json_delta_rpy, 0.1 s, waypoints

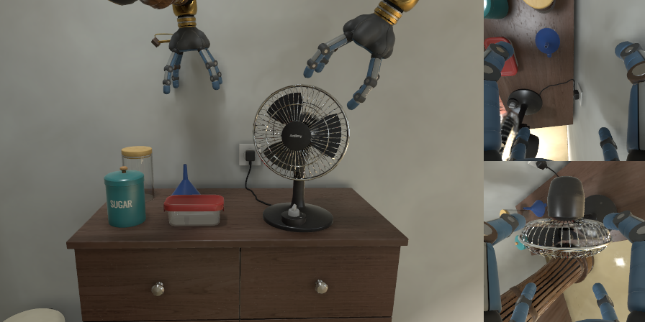R 844 -277 402, -11 56 -82, -41 -78 -48, 161, tips 0 -90 179, 91 0 180, 0 91 180, -90 0 179. L 782 210 393, 13 0 -99, 4 100 0, 195, tips 0 110 179, 110 0 179, 0 -110 179, -110 0 179. Camera 5 -732 413, 71 66 -23, 68 -73 1

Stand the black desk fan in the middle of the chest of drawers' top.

{"right": {"position": {"x": -6.0, "y": 16.5, "z": -33.6}, "rotation": {"roll": -0.5, "pitch": -0.4, "yaw": 0.3}, "grip": 0.77, "thumb": {"thumb_x": 0.0, "thumb_y": 6.0, "thumb_z": 0.0}, "index": {"index_x": -9.0, "index_y": 0.0, "index_z": 1.0}, "middle": {"middle_x": 0.0, "middle_y": -9.0, "middle_z": 1.0}, "ring": {"ring_x": 10.0, "ring_y": 0.0, "ring_z": 1.0}}, "left": {"position": {"x": 0.1, "y": -0.2, "z": 0.2}, "rotation": {"roll": -0.1, "pitch": -0.1, "yaw": 0.0}}}
